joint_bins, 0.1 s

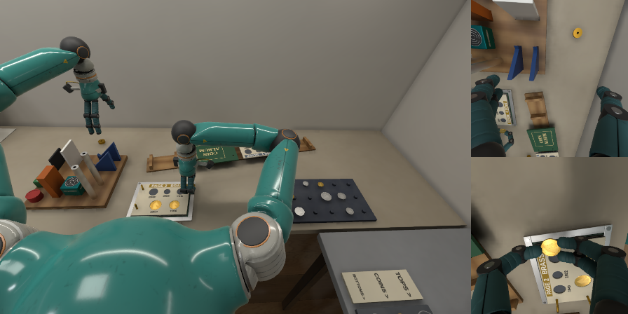R joints 112 52 -66 120 -83 95 98, 402 -62 42, -3 0 -100, -100 9 2, 21, tips 0 -19 130, 12 19 130, -12 19 130. L joints 138 65 -93 68 -68 99 31, 608 261 188, 0 0 -100, 100 0 0, 126, tips 0 83 140, 12 -82 142, -12 -82 142. Torso joints 354. Base. Camera -91 -154 651, 72 -9 -68, -6 -100 6

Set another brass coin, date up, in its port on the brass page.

132 113 126 117 126 128 132 12 128 128 128 128 128 128 128 128 128 128 128 128 128 128 128 128 254 128 128 128 128 128 128 128 128 128 128 128 128 128
